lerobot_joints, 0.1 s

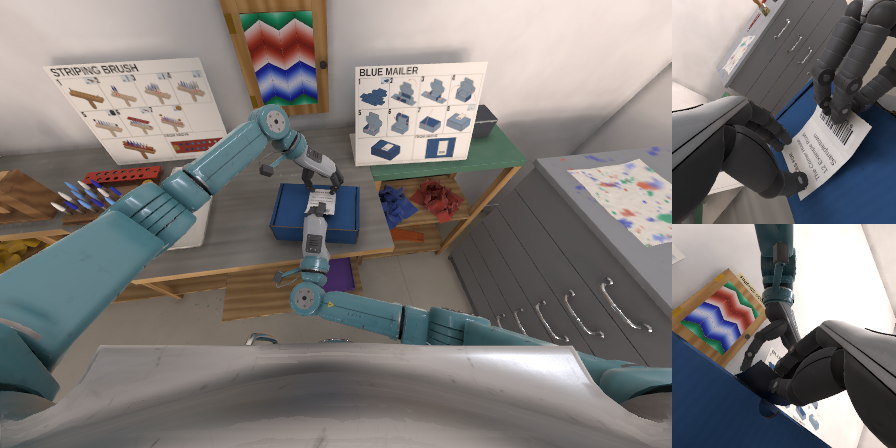R joints 25 -2 -78 76 -82 -84 101, 459 46 103, 89 -9 -44, 43 -8 90, 0, tips 15 41 124, 21 52 124, 5 53 125. L joints 62 13 -54 62 79 -73 -62, 539 39 103, 7 0 -100, 6 100 0, 40, tips 15 -19 124, 21 -74 125, 4 -74 126. Torso joints 379. Base. Head 0 57. Camera 115 0 581, 54 0 -84, 0 -100 0
{"right_j1.pos": 24.7, "right_j2.pos": -1.7, "right_j3.pos": -78.4, "right_j4.pos": 76.0, "right_j5.pos": -82.3, "right_j6.pos": -83.7, "right_j7.pos": 100.9, "right_grip.pos": 0, "right_thumb_x.pos": 15.4, "right_thumb_y.pos": 40.8, "right_thumb_z.pos": 123.6, "right_index_x.pos": 21.2, "right_index_y.pos": 51.7, "right_index_z.pos": 124.5, "right_middle_x.pos": 4.6, "right_middle_y.pos": 52.5, "right_middle_z.pos": 125.3, "left_j1.pos": 61.5, "left_j2.pos": 13.4, "left_j3.pos": -53.7, "left_j4.pos": 61.6, "left_j5.pos": 79.1, "left_j6.pos": -73.3, "left_j7.pos": -62.0, "left_grip.pos": 42, "left_thumb_x.pos": 15.3, "left_thumb_y.pos": -19.0, "left_thumb_z.pos": 124.1, "left_index_x.pos": 20.7, "left_index_y.pos": -73.8, "left_index_z.pos": 125.3, "left_middle_x.pos": 4.1, "left_middle_y.pos": -74.3, "left_middle_z.pos": 125.5, "t1.pos": 378.5, "forward.pos": 0.0, "left.pos": 0.0, "turn_left.pos": 0.0, "pan.pos": 0.1, "tilt.pos": 57.2}

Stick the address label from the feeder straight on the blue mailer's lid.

{"right_j1.pos": 25.3, "right_j2.pos": -2.0, "right_j3.pos": -80.3, "right_j4.pos": 73.8, "right_j5.pos": -81.4, "right_j6.pos": -85.1, "right_j7.pos": 102.9, "right_grip.pos": 0, "right_thumb_x.pos": 16.2, "right_thumb_y.pos": 48.2, "right_thumb_z.pos": 121.2, "right_index_x.pos": 20.7, "right_index_y.pos": 45.0, "right_index_z.pos": 121.8, "right_middle_x.pos": 4.2, "right_middle_y.pos": 50.0, "right_middle_z.pos": 123.0, "left_j1.pos": 60.7, "left_j2.pos": 13.0, "left_j3.pos": -53.9, "left_j4.pos": 60.2, "left_j5.pos": 78.8, "left_j6.pos": -72.1, "left_j7.pos": -63.5, "left_grip.pos": 42, "left_thumb_x.pos": 15.4, "left_thumb_y.pos": -18.8, "left_thumb_z.pos": 124.1, "left_index_x.pos": 20.7, "left_index_y.pos": -74.0, "left_index_z.pos": 125.3, "left_middle_x.pos": 4.1, "left_middle_y.pos": -74.3, "left_middle_z.pos": 125.6, "t1.pos": 378.4, "forward.pos": 0.0, "left.pos": -0.2, "turn_left.pos": 0.0, "pan.pos": 0.2, "tilt.pos": 57.2}
